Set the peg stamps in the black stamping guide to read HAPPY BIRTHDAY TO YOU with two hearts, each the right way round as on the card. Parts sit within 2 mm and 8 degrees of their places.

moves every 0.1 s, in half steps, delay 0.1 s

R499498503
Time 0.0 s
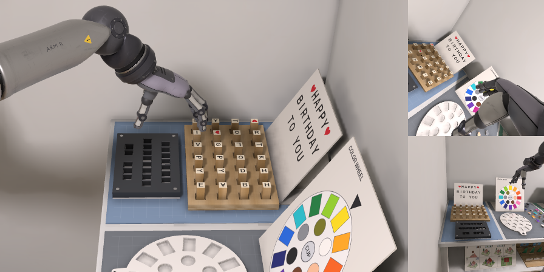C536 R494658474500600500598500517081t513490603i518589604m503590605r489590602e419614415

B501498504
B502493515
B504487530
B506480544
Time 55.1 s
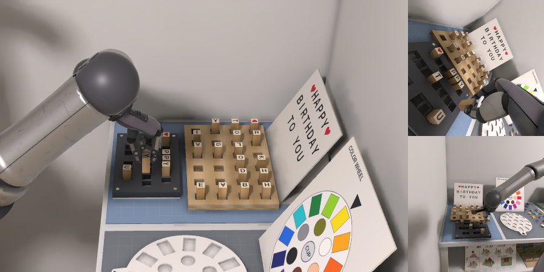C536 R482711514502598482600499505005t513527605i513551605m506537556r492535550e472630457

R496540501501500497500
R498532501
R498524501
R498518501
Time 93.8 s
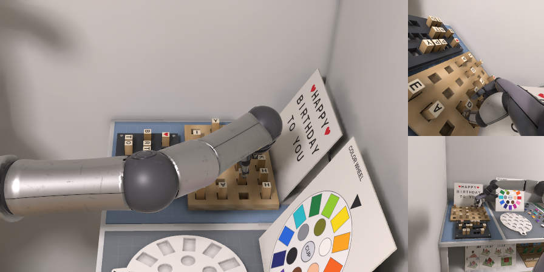C536 R530718518500600500495500600013t512522604i513557605m505537562r492534555e487661439

Rt500504500i500495500m500500501r500501500
Rm500500501r500500501
Rt500503500i500495500
Rt500503500i501495500
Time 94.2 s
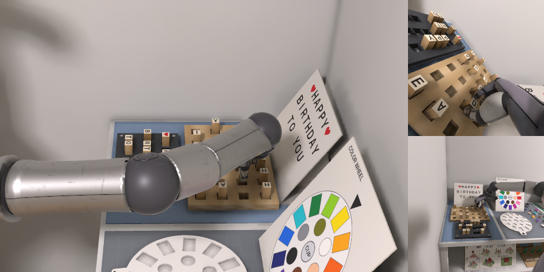C536 R530720518500600500495500600007t513525604i513552606m505537563r492534556e488661439

Rt500502500i500496499m500500499r500500499
R498496501t500505499i501494498m500500497r500500497
R498486501
R498470501t500508498i501494498m500500497
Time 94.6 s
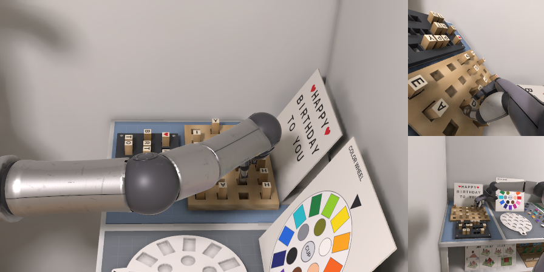C536 R530720518500600500495500600006t513525605i513550605m505537561r492534554e488661439

R498448501m500500497r500500498
R496436500r500500498
R488436503500506500500t501507498m500500497r500500498
R480448504500516500500
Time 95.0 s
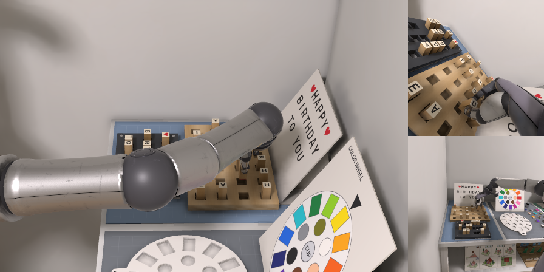C536 R530712518500600500496500600005t512526604i513550605m505537558r492534552e486657438

R463468504498532501500m500500498r500501498
R446484506500548500500e478464459
R428494509500562500500e470448462
R415496514500572500500
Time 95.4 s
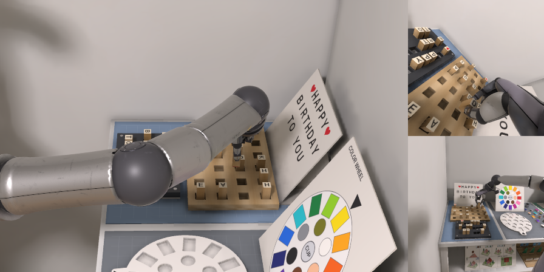C536 R524707518500600499516501599005t513526604i513551605m505537556r492535550e483650433

R410496516502578499500
R409498514502578499500e427366550
R413498508503578501500e413368575
R415498508503580501500e411388586
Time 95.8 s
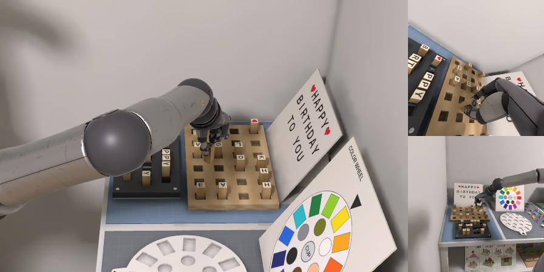C536 R509707521501600499558500582005t513526604i513551605m505537556r492535549e472630439

R415498508503582501500e419416588
R412500511502584499500e427438589
R413500513502582499500
R418502511500576500500
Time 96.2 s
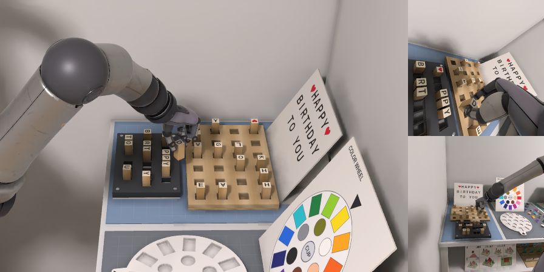C536 R494707522501600500589500545005t513526604i513551605m505537556r492535549e458617454

R429504511500566500500
R445504509500548500500
R464504506500532500500
R479502502501518502500
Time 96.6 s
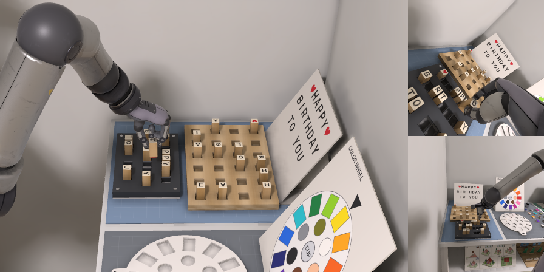C536 R483707524501600500599499510005t513526604i513551605m505537556r492535549e450614465

hold
hold
hold
hold
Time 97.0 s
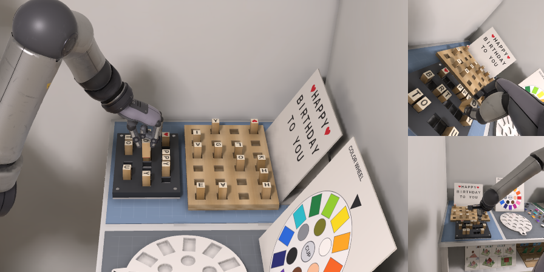C536 R481708524500600500600500505005t513526604i513551605m505537556r492535549e450614466

hold
hold
R501500502
hold
R501500502
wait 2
R500510500500502500500
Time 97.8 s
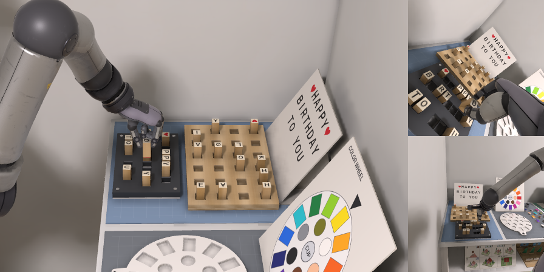C536 R481708524500600500600500505005t513526604i513551605m505537556r492535549e450614466

R500520500500504500500
R498536501
R498544501498504501500e509516533
R498540501e510516531
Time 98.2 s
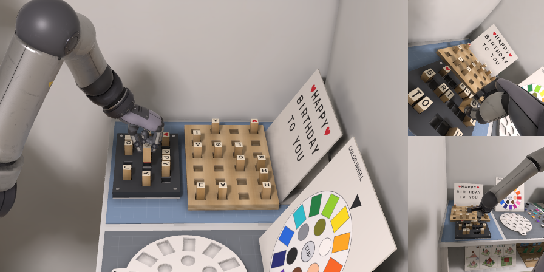C536 R481713524500600500600500503005t513526604i513551605m505537556r492535549e451616470

R500532500e510512524
R500522500t502506499e505508517
R498518501e503508514
R498516501e503508512
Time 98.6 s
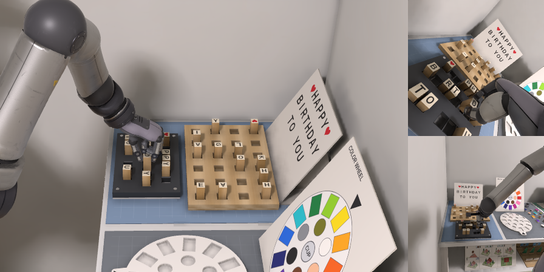C536 R482718524500600500600500502005t513526605i513551605m505537556r492535549e452617474

R498516501e503506512
R500514500e503506512
R498510501e502504510
R498506501e502504506
